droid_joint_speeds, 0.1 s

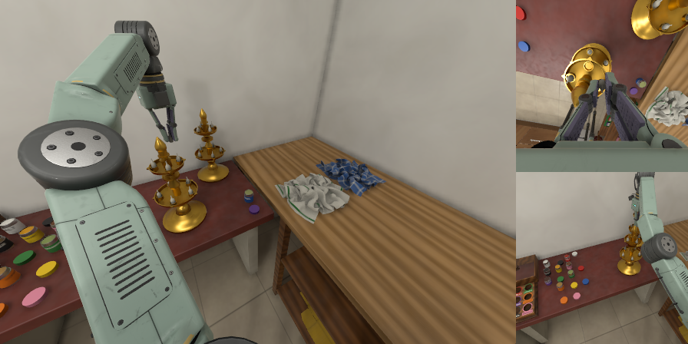R joints -29 124 93 42 64 112 -39, 828 47 343, 0 0 -100, 37 -93 0, 11. Torso joints 600. Base. Camera 238 -32 566, 76 -29 -58, -36 -93 0

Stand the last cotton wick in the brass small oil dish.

[-0.34, -0.11, -0.01, 0.39, -0.04, -0.24, -0.39, 0.92, 0.000, 0.000, 0.000, 0.00]
